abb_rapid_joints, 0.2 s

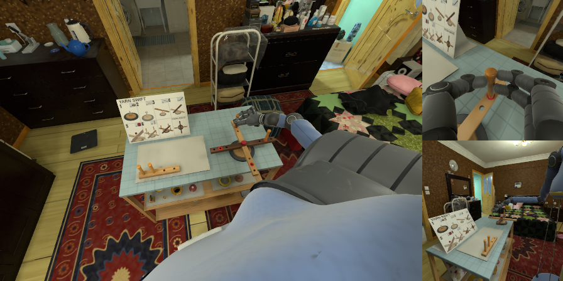R joints -22 41 24 103 -40 -10 134, 661 -629 161, 83 19 -52, 21 -98 -3, 11, tips 0 -20 159, 15 15 160, -15 13 160. Torso joints 873. Base. Head -34 52. Camera 114 -52 941, 50 -34 -80, -56 -83 0
MoveAbsJ [-22.3,40.7,24.2,103.0,-39.5,-10.1,134.4], vmax, fine, tool0;
g_MoveTo 11.3;
Set_thumb [0.0,-19.8,158.9];
Set_index [15.2,15.2,160.0];
Set_middle [-15.2,12.9,160.3];
Set_torso [873.1];
Set_base [0.0,0.0,0.0];
Set_head [-34.3,52.5];

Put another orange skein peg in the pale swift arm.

MoveAbsJ [-22.1,40.6,24.0,102.6,-39.3,-10.0,134.0], vmax, fine, tool0;
g_MoveTo 0.0;
Set_thumb [0.0,-6.8,151.7];
Set_index [15.2,5.6,154.9];
Set_middle [-15.2,0.9,153.3];
Set_base [-0.1,-0.1,0.0];
